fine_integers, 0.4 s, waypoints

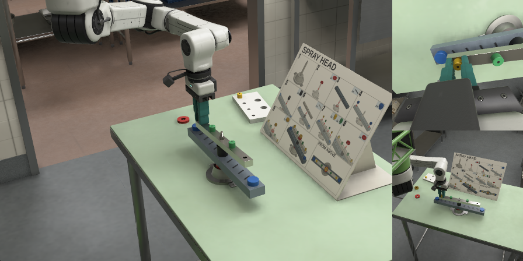R 620 -89 122, 0 0 -100, 0 -100 0, 17. Base. Camera -1 -1540 935, 34 81 -47, 91 -41 -6
61968,-8891,12241,31405,10,2,1661,0,0,0

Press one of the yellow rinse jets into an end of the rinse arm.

61878,-8960,13504,31417,13,12,755,8,3,-1
